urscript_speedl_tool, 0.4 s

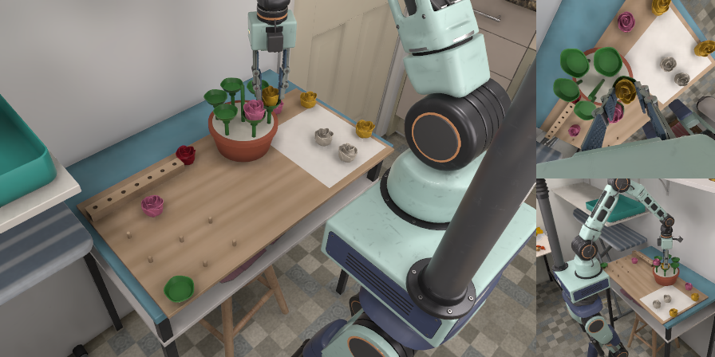R 25 618 892, 1 100 0, 99 -1 16, 40. Base. Camera 1586, 2 72 70, 100 -3 0

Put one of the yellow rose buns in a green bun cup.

speedl(in_tool([0.000, 0.000, 0.014, 0.00, -0.01, 0.02]), a=5)
rq_move(154)
set_base([0.000, 0.000, 0.000])
